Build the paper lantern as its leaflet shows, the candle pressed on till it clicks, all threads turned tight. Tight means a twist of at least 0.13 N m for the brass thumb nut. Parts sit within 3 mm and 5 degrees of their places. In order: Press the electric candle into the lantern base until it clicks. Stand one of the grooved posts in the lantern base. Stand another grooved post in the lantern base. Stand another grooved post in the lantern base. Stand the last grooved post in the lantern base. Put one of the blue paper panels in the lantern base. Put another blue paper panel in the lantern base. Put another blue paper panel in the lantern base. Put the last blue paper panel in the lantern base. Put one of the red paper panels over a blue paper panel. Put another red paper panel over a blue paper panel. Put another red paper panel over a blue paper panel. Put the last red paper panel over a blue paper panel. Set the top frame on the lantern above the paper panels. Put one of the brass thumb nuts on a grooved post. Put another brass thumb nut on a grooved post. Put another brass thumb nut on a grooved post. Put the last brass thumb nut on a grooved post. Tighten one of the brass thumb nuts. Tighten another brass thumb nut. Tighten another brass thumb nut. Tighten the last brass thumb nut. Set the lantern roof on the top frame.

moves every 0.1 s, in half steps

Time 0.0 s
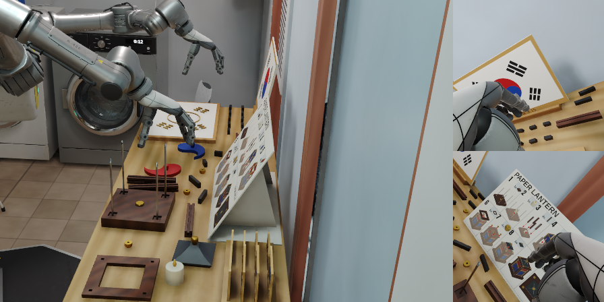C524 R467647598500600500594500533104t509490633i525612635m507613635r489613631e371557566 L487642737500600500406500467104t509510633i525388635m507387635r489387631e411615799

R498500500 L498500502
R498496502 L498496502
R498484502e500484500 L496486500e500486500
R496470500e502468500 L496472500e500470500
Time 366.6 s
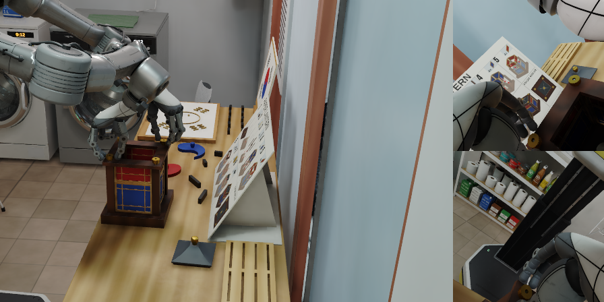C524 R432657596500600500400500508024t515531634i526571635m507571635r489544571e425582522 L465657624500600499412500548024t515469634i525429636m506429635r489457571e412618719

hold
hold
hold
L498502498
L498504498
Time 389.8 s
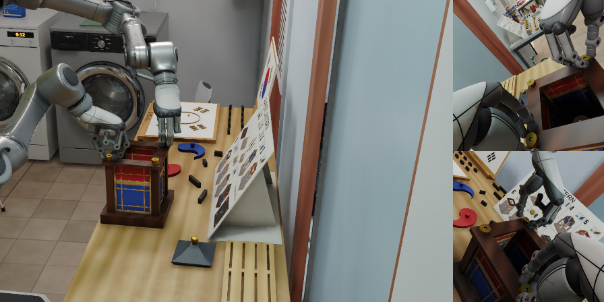C524 R432658596500600500594500533008t517539634i525564635m506563634r489546560e386628504 L465658623500600500474500597022t515468634i526431636m507431636r489457571e420598726

Rt498520492i498490496 L498500498500510500500t501495500i500507499m500505500
Rt498519493m500495498 L498500500500518500500i500503499m500502499
Rt498519493i498491497 L500502502500538500500t501489497i499506498m500505498r500500499
Rt498518493 L500502502502562500500t502480493i498509497m500509496r500500497
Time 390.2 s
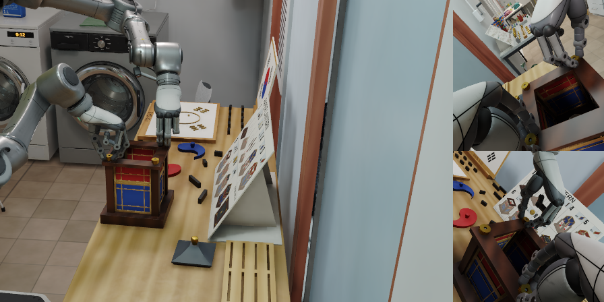C524 R432658596500600500594500533009t517539634i525564635m506563634r489546560e386628504 L465658623500600500491500600012t516464634i526436635m507435635r489457571e423594724

Rt497518493 L500502500502584500500t502476491i498513496m500511495
Rt497518494 L500500498500600502500t502478491r500500497
Rt497518494 L500500498500604502500t502478491m499511495r500500497
Rt497518493 L498500498500606502500t501480492i497511496m499510496r500500497
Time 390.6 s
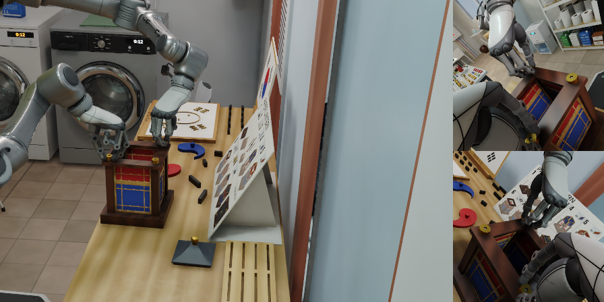C524 R432658596500600500594500533009t517538634i525564635m506563634r489546560e386628504 L465658623501600500549500587008t517461634i526438635m507437634r489457568e431590710

Rt497518493m500496498 L498500498502606502500t501482493i497510496m499509496r500500497
Rt497517493i499492497 L498500496502606500500t501484494m500508496r500499497
Rt497517494 L498500496502606500500t501485495i498509497m500507497r500499497e525486393
Rt497518493 L498500498504594500500t500485495m501506498r500499497
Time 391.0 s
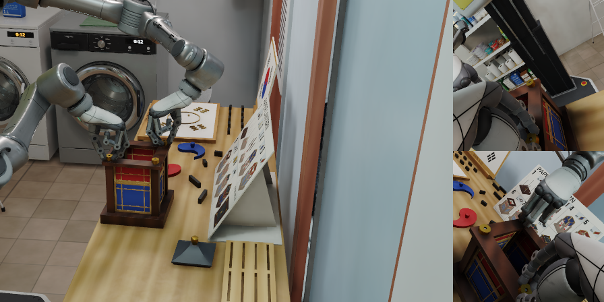C524 R432658596500600500594500533009t517538634i526563635m506563634r489546560e386628504 L465658623500600499599500516009t517462634i525437635m506438634r489456563e438589689

Rt497520493i498491497m500495498 L496500498504554500500t500484495m501505498r500499498
Rt497520493 L496500500t500485495m501504498
Rt496519493i498489496m500494498 Lt500487496i499508497m500500499r500499499
Rt496517494i498490496m500495498 Lt500487496r500498499
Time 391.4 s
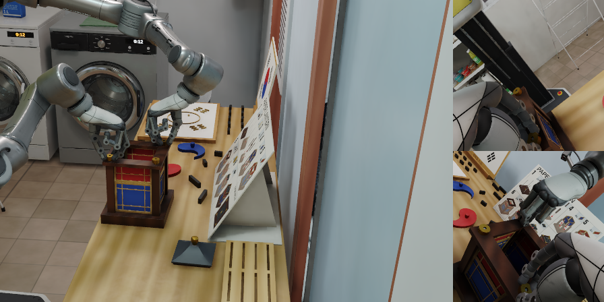C524 R432658596500600500594500533008t517539634i526564635m506564635r489546560e386628504 L465658623500600500600500492009t516462634i526435636m507439634r489455561e439588683

Rt496516494 Lt500488496i498509497
Rt496516494i498491497 Lt500487496i498511497m500501500
Rt497510497i498494498m500497499 Lt500492498i499507498
Rt499502500i500499500m500499500 L498500504t500498500i500502500m500501500r500501500
R498500500t500499500i500501500m500501500 L500500504t500501500i500499500m500499500
hold
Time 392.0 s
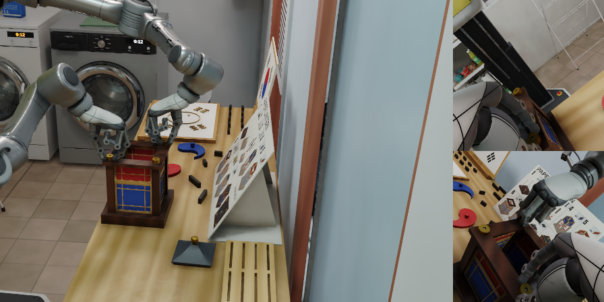C524 R432658596500600500594500533012t516537634i527565635m506565635r489546560e386628504 L465658623500600500600500492012t516464634i526434636m506438634r489454560e439588683

R498498500500498500500t500500499m500501499 L500500504500498500500i500499499m500498499
R498496500500494500500t500499500i500501500m500501500 L498496504500492500500t500501499i500499499
R498496500500484500500t499496500i500503500m500504500 L498494502500482500500t499504500i500496500m500496500
R498498500500466500500t499494500i500505500m500506500r500498504 L498498502500460498500t499506500i500495500m500494500r500501504
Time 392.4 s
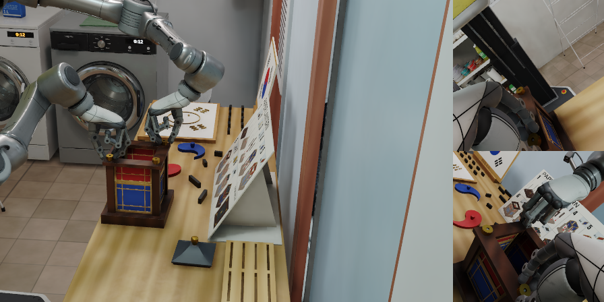C524 R432657596500600500592500539015t516536634i527567635m506567635r489546560e386626502 L465657623500600500600500499016t516465634i526432636m506435634r489454560e439588684

R498500500500450502500i499504500r500499506 L498502502500438498500t499504500i499497500m500493501r500501506e493502552
R498502500500432502500i499502500m501502500r500499506 L498502502498418500500m500496501r500501507
R500500500500420500500r500499506 L500500502498404500500r500501506
R500500500502416500500r500499505 L498500504498400500500r500501505e471508598
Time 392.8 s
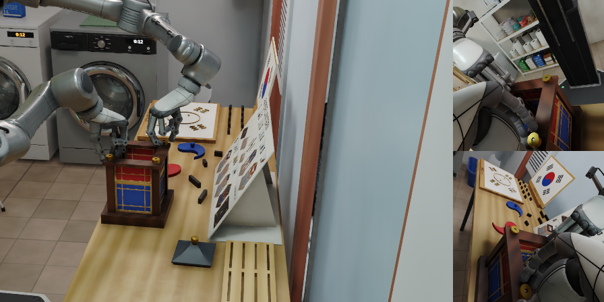C524 R432657596501600498556501583024t515531634i526571635m507571635r489544568e390612492 L465657623500600502578499562024t515469634i525429636m506429635r489456569e435590699

R498500500502416502500r500499504 L496500504498400500500r500501503
R500500498502416502500 L496500502498398500500
R502498498502416502500 L498502502498398498500
R502498498500418504500r500500501 L496502502496402496500r500500501
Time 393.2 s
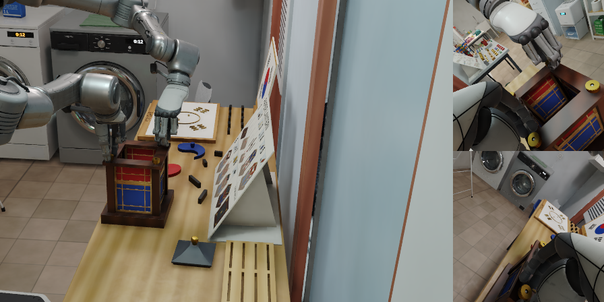C524 R432657595501600499495501600024t515531634i526571635m507571635r489544571e402589491 L466657624500600503513497599024t515469634i525429636m506429635r489456571e428590718

R500500498498418504500 L494502500496402498500e449548557
R498500502500418502500e551476554 L494500498496402498500e444586535
R498500502500416502500 L494500498498400496500
R498502502500414504500 L496504498498398496500
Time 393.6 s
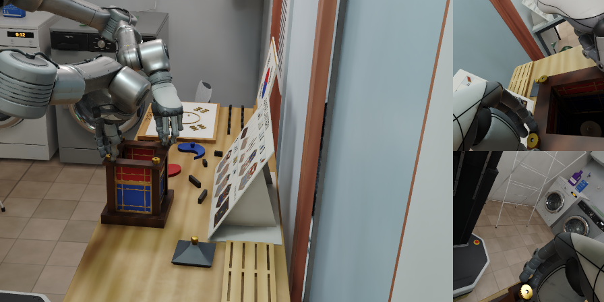C524 R432657595501600500437501578024t515531634i526571635m507571635r489544571e413581501 L465657624499600501442498581024t515469634i525429636m506429635r489456572e417604725

R500504502498422504500 L498506498498408496500
R498504502498454502500 L498506498500446496500
L498502498502482496500
hold
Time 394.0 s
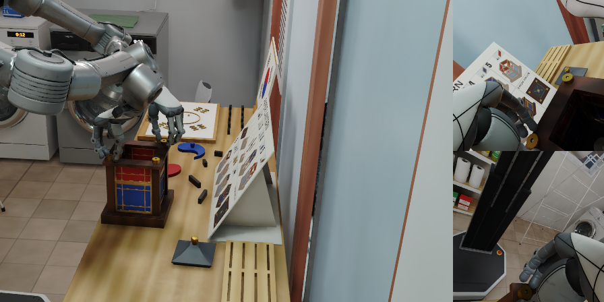C524 R432657596500600500418500557024t515531634i526571635m507571635r489544571e419582510 L465658624500600500418500557024t515469634i525429636m506429635r489456572e412616721

L496502498500500500500
L498502500
hold
R498502500500498500500
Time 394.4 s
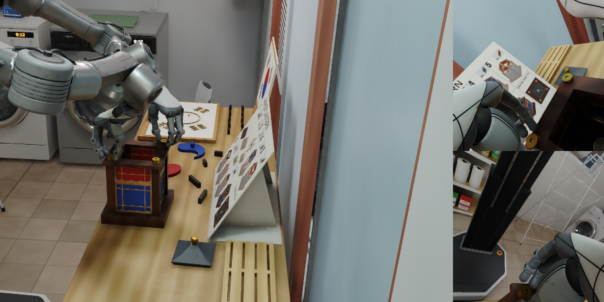C524 R432658596500600500418500557024t515531634i526571635m507571635r489544571e419582510 L465658624500600500418500557024t515469634i525429636m506429635r489456572e412616721

Rt500499500m500501500 Lt500501500i500501500
R498502500500500500500t500502500i500497500m500497500 Lt500498501i500504500m500503501
R502502502t500503500i500496500m500496500 L496502502t500497501i500505500m500504500
Ri500495500 Lt501496500i500506500m500505500
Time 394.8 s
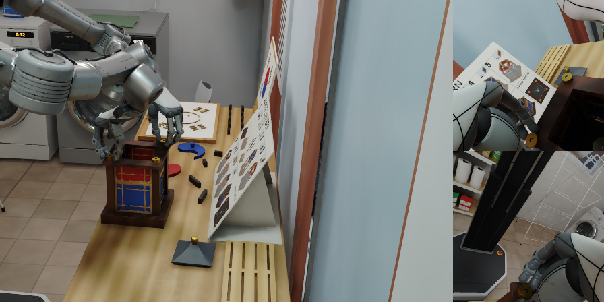C524 R433658596500600500418500557019t516533634i526568635m507568635r489544571e419583511 L465658624500600500418500557019t516468635i525433636m506432635r489456572e412616721

R500502502t500503500i500495500m500496500 L498502500500502500500t501494500i500506500m500506500
R498502500500502500500t500503501i500495500m500496501 Lt501494500i500505500
Ri499500500m500496501 Li500501500m500505500
Rt501504500i500501499m500495500 Lt501491497i499506498m500504498r500500499
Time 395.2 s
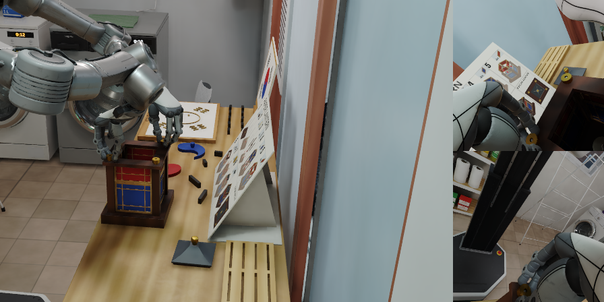C524 R433658596500600500418500558014t516535635i525566636m507564636r489544571e419583511 L465658624500600500418500558012t516464635i526436636m506436636r489456572e412616721

Rt500502499i500497499m500499499 Lt502478491i498512495m500510494r500500497
R498502500500502498500t501516494i499489497m499493496r500500498 L498502500500502500500t501487495i499508497m500505497
Rt503528488i497483494m499487493r500500497 Lt501487495i498508497r500500497
R498502500500510500500t503526490i497485495m499488494r500500497 L498500500500512498500t502480492i497511496m500507496r500500497
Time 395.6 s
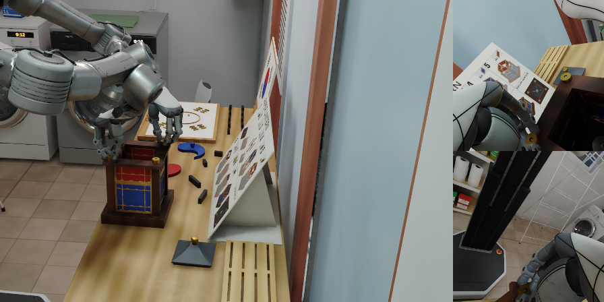C524 R433658596500600500419500559009t517538634i526563635m507562634r489544569e419583510 L465658624500600500419500559010t516463634i526437635m506438635r489456568e412616721

R498502500500526500500t502525490r500500497 L498500500500526498500t503474489i497514494m499510494r500500497
R498500500500540500500t503528488i497485494m499488494r500500497e482492469 L498500500500540500500t503470487i497516494m499512494r500500497
R498502500500552500500t503531486i496484493m499487493r500500497 L498500500500552500500t503469486i497518493r500500497
R498502500502558498500t503532485i496483493m499486493r500501497 L498500500500558500500t503467485i496520492m500512494r500499497
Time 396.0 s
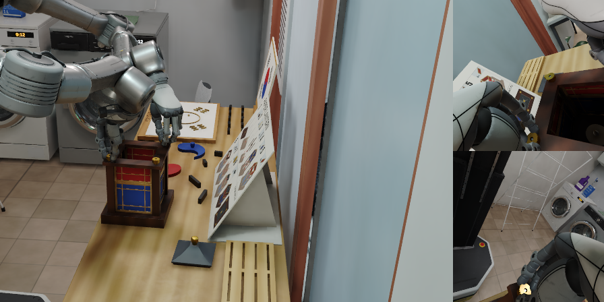C524 R433658596500600499443501582008t516538634i526563635m506561634r489544566e415582504 L465658624501600500443500582007t517462633i526436636m505442633r489456564e414609725

R496502498502560498500t503531486i496484494m499487494r500501497 L498502498500560502500t503472488i497519493m501507497r500499497
R496502498502560500500t503530487m500492496r500501497 L496502498500560502500t501480493i498514495m501500500r500499497
R496502498500558498500t502527488i496484494m500496498r500501497 L496502500500558500500t501480493r500499498
R494502500500544498500t502525490i496484494m500500501 L496502500500542500500t501480492i496515494
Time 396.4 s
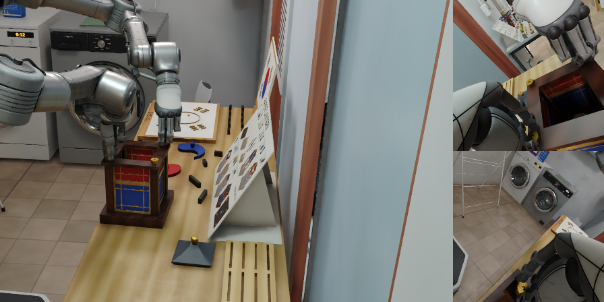C524 R433658596500600499482501598004t517539633i527565636m506553630r489545562e409582496 L465658624501600500483500598005t517460633i527433637m506443632r489455561e421595726

Rt501522491i496485494m500505503r500501498 L496502498500520502500t500486495i496514495m501497502r500498499
Rt501521492m501506503r500501499 Lt500486495i497516495
Rt501518493i496486495m501506503 Lt500484494i497518494m501498501
Rt500517494i497487496 L494502500t500484494
R496502500t500508498i498494499m500501501 L492502498t500492497i497509497m500499500
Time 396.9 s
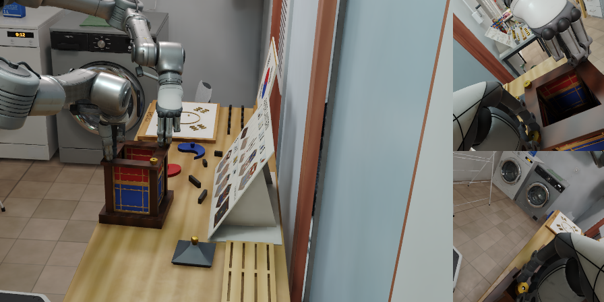C524 R433658596500600500487500599006t517539634i527566636m506557633r489546560e407583494 L465658624500600500488500599006t517460633i528433637m506443633r489453560e422593725

R492502498t500499500i500499500m500499499 L490502496t500501500i499500500m499500500
R490502498i499500500m500499499 L490502496502498500500i499499500m500499500
Ri500501499m500501499 L492502496i500498500m500498501
R496500498500496500500t500500499m500502500 L494500498500496500500t500500499m501497501
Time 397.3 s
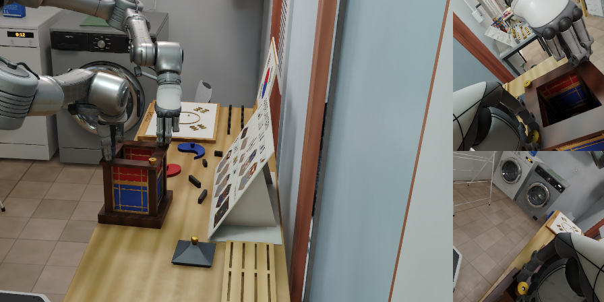C524 R432658596500600500487500599009t516537634i527567636m506556632r489546560e406583493 L465657623500600500487500599008t517462633i527431637m506443632r489453560e422593725

R496496500500490500500t500499499i500502499m500503500 L494496498500490500500t500501500i500498500m500496501
R498496500500474500500t499495500i499504500m500508501r500499501 L496496498500474500500t499506500i499495499m500491501r500501501
R498500500500452500500t499494501i499505500m500513503r500498505 L496498498500452498500t499507501i499496499m501486502r500502505
R498500500500438500500i499503500m500512503r500499506 L496500500500436498500i499499499m501486502r500501505
